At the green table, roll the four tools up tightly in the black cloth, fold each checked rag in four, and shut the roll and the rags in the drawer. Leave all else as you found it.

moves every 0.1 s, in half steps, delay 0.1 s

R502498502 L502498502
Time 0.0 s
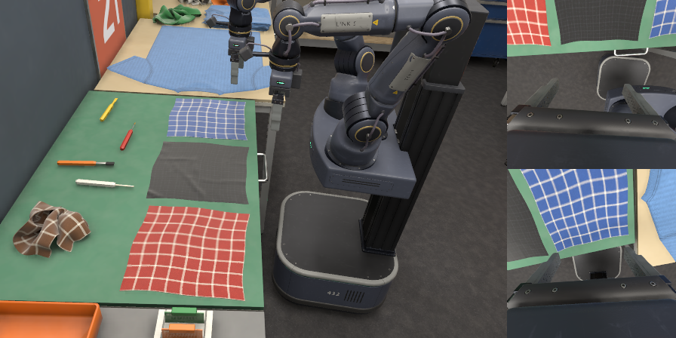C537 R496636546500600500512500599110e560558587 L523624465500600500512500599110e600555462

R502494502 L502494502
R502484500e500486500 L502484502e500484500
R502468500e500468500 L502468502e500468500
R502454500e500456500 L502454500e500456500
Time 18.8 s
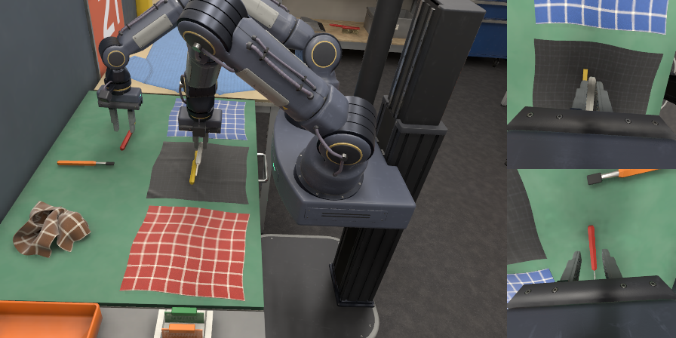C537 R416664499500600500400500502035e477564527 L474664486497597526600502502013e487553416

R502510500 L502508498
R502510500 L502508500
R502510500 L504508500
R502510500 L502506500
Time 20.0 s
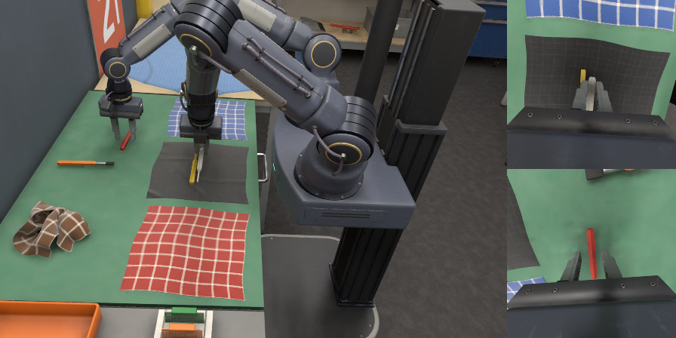C537 R416672499500600500400500502035e475568526 L474670486498597526600501502013e485555419

R502512500 L502506500
R502508500 L502504500
L502502500
hold
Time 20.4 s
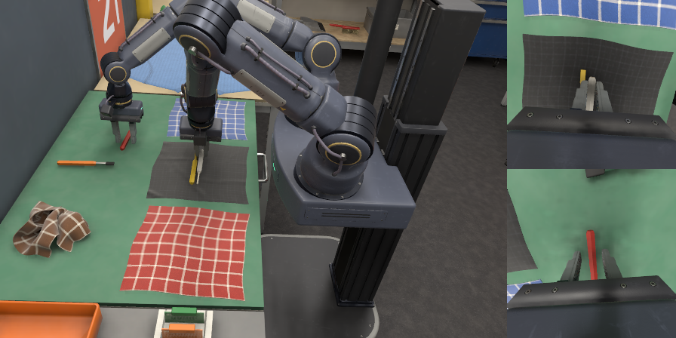C537 R416674499500600501400500502035e475570525 L474671486498597526600501502013e485556420

hold
R502498500500500500465
L500500500
R502498500498502502500
L498500498
hold
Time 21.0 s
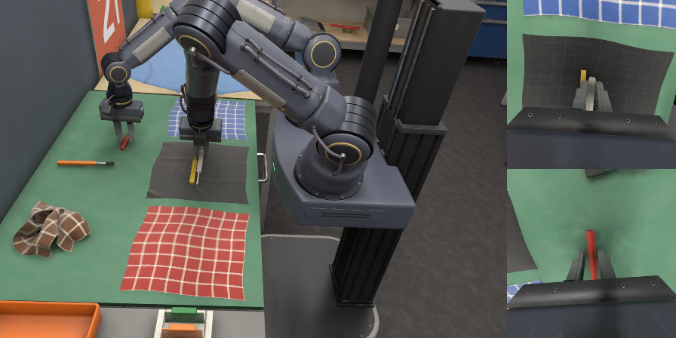C537 R416674499499600500400499503014e475569526 L474671486498597526600501502013e485556420

hold
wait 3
L502498500500500500514
L502498502500500500509
hold
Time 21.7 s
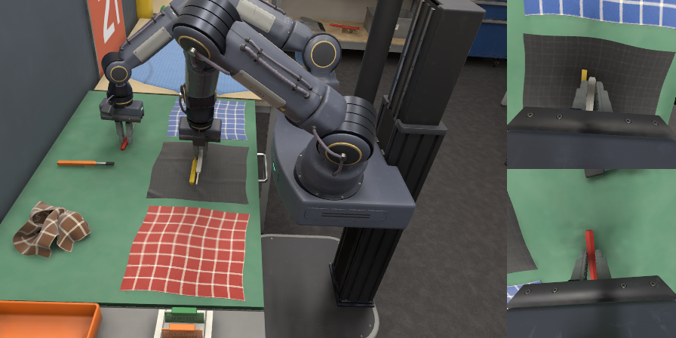C537 R416674499499600500400499503013e475569526 L474671486498597526600501502015e485556420

hold
hold
hold
hold
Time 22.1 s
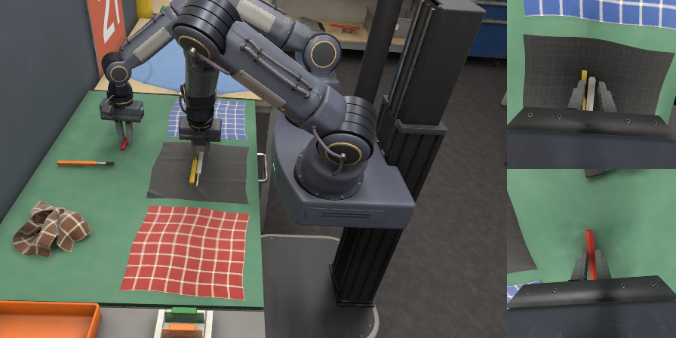C537 R416674499499600500400499503013e475569526 L474671486498597526600501502022e485556420

hold
R502482500 L503460488500500500513
R502466500 L500424474
R504456498500498500500 L494418454502496502500
R506458498 L491436437500490500500
